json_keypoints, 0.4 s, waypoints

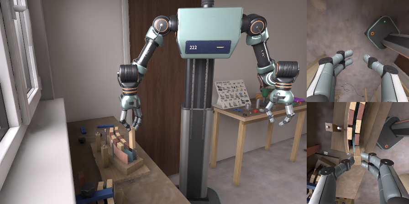R 401 -358 1010, -2 1 -100, -74 67 2, 11, tips 0 -15 145, 12 14 146, -12 14 146. L 305 298 1018, 0 0 -100, -75 -66 1, 23, tips 0 21 145, 12 -19 146, -12 -19 146. Base. Camera 1169 -206 1320, -97 -7 -25, -7 100 -1
{"right": {"points": [403.7, -359.3, 1130.3, 412.8, -368.6, 1010.0, 389.6, -347.6, 1010.7], "thumb": [0.0, -14.7, 144.7], "index": [11.5, 13.9, 146.4], "middle": [-11.5, 13.6, 146.4]}, "left": {"points": [305.6, 298.7, 1137.7, 288.9, 283.8, 1017.8, 321.4, 312.5, 1017.6], "thumb": [0.0, 21.0, 145.2], "index": [11.5, -19.5, 146.4], "middle": [-11.5, -19.5, 146.4]}, "base": [0.0, 0.0, 0.000]}

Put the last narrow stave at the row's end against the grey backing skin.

{"right": {"points": [403.6, -359.6, 1118.7, 408.5, -365.0, 998.5, 393.7, -351.5, 999.0], "thumb": [0.0, 0.8, 137.7], "index": [11.5, 1.7, 141.9], "middle": [-11.5, 0.3, 141.2]}, "left": {"points": [305.6, 298.8, 1137.7, 288.6, 283.5, 1017.8, 321.7, 312.7, 1017.5], "thumb": [0.0, 21.8, 145.2], "index": [11.5, -19.4, 146.3], "middle": [-11.5, -19.4, 146.3]}}
